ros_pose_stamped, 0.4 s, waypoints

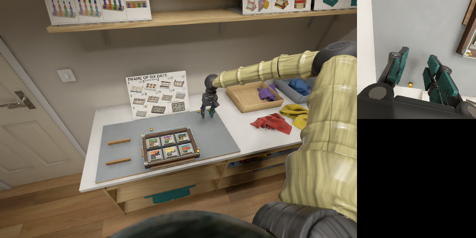R 734 -506 971, 0 1 -100, 29 96 1, 42. Base. Head -24 44. Camera 125 -34 1651, 66 -29 -70, -41 -91 0
pose: {position: {x: 0.7337, y: -0.5060, z: 0.9707}, orientation: {x: -0.148, y: -0.989, z: -0.003, w: 0.002}}
gripper: {position: 0.0418}
base: {forward: 0.0000, left: 0.0000, turn_left: 0.000}
head: {pan: -0.418, tilt: 0.771}

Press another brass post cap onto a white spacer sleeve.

pose: {position: {x: 0.8344, y: -0.5931, z: 0.9548}, orientation: {x: -0.208, y: -0.978, z: -0.001, w: 0.000}}
head: {pan: -0.416, tilt: 0.771}
